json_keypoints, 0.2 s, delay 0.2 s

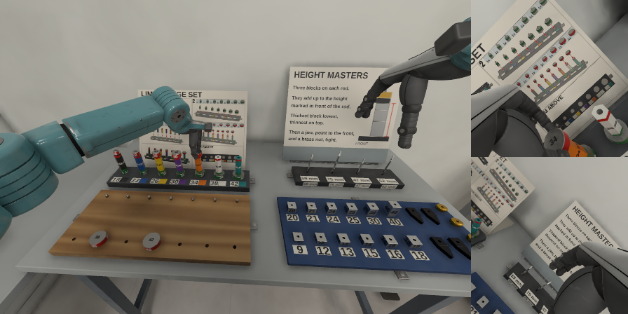R 480 -291 303, 0 0 -100, 100 0 0, 96, tips 15 -12 123, 21 106 124, 4 106 125. L 696 100 108, 0 0 -100, -100 10 0, 17, tips 16 -23 124, 15 -66 125, 7 -44 63. Base. Camera 175 -4 462, 81 -4 -59, -5 -100 0
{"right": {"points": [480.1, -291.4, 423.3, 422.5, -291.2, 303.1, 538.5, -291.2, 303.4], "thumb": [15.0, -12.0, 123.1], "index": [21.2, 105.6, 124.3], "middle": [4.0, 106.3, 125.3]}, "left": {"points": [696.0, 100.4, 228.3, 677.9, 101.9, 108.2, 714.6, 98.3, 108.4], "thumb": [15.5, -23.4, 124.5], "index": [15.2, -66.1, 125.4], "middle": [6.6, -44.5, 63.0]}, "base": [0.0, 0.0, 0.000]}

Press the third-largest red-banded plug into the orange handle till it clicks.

{"right": {"points": [479.9, -291.5, 423.1, 422.3, -291.3, 302.9, 538.3, -291.3, 303.2]}, "left": {"points": [696.0, 100.4, 224.3, 685.3, 101.2, 104.3, 707.3, 99.0, 104.3], "thumb": [16.5, -38.3, 120.5], "index": [17.8, -51.2, 121.4], "middle": [6.5, -44.5, 63.0]}, "base": [0.1, 0.0, 0.000]}
